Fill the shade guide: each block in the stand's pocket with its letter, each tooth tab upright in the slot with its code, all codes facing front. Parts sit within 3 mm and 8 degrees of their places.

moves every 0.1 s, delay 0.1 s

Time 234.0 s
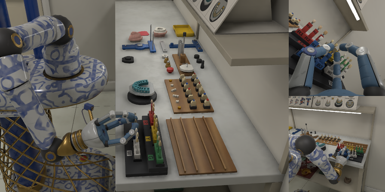C532 R491628425592462508494465407016t500484646i514508646m486508646e405578441

R490489502t500492500i507504500m493504500
R491477505t500487500i512507500m488507500
R489465510t500483500i515509500m485509500
R487459513t500486500i513508500m487508500
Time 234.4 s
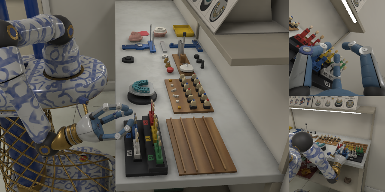C532 R487619427592463508494465407041t500471647i524514646m476514646e402569444

R488460513i509505500
R490467511e491472516
R494480507m498501500
hold
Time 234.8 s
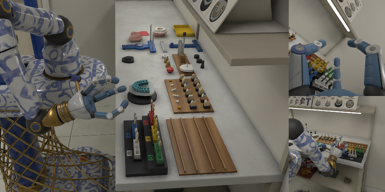C532 R483606432593463508494465407059t500462646i533519646m468519646e398556451

R500499500
hold
hold
hold
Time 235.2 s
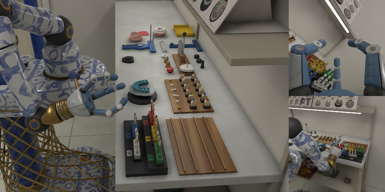C532 R483606432592462508494465407060t500462646i533519646m467519646e398556451

hold
hold
hold
hold
